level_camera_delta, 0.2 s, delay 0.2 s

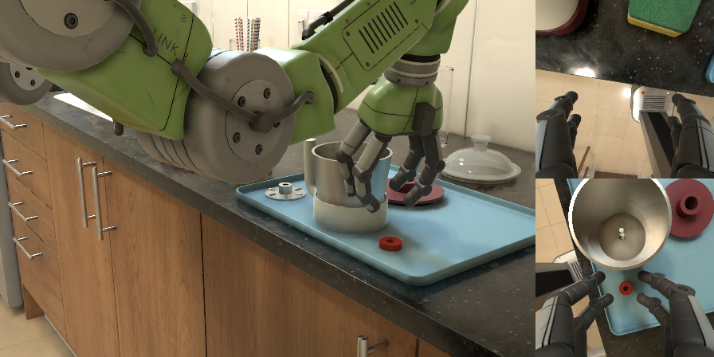R 142 260 765, -9 97 24, 93 -1 36, 44, tips 19 -34 147, 18 26 147, -18 25 147, -18 -25 147. L -191 256 1050, 0 100 0, 68 0 -73, 126, tips 18 74 147, 18 -74 147, -18 -74 147, -18 74 147. Base. Camera 333, 0 30 95, 100 1 0

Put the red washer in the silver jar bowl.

R501509501500500500475t500514497i500484496m500485496r500515496 L500500500500500500500 B500500500
